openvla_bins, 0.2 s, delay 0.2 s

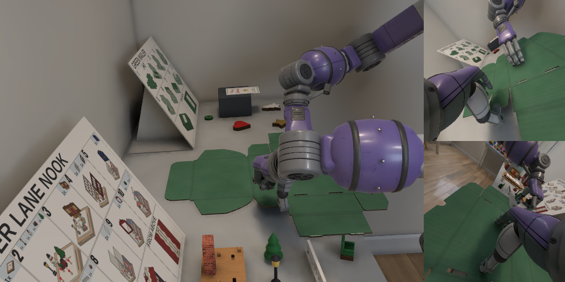R 229 50 1034, 5 92 38, -14 38 -91, 96, tips 16 -10 122, 21 106 124, 4 106 126, -13 107 122. L 129 116 855, 0 80 60, 26 58 -77, 26, tips 18 -19 106, 16 -76 108, 6 -44 74, -10 -40 66. Base. Camera 1273, -7 -91 -40

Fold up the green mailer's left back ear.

128 128 128 128 128 128 230 128 128 128 128 128 128 128 128 128 128 128 128 128 134 129 129 128 128 73 128 128 128 128 128 128 128 128 128 128 128 128 128 128 128
